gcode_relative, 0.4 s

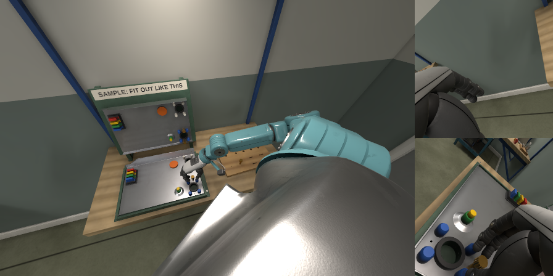R 333 -254 53, 2 2 -100, 69 72 3, 23, tips 15 28 124, 24 66 126, 7 66 125. L 362 302 255, 0 0 -100, -100 0 0, 96, tips 15 12 123, 21 -106 124, 4 -106 125. Base. Head -50 46. Camera 84 -61 633, 45 -53 -72, -76 -65 0

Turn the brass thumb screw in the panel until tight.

T1 G91 G1 X1.4 Y-1.4 Z0.4 A-1.2 B-0.7 C36.2 S23.5
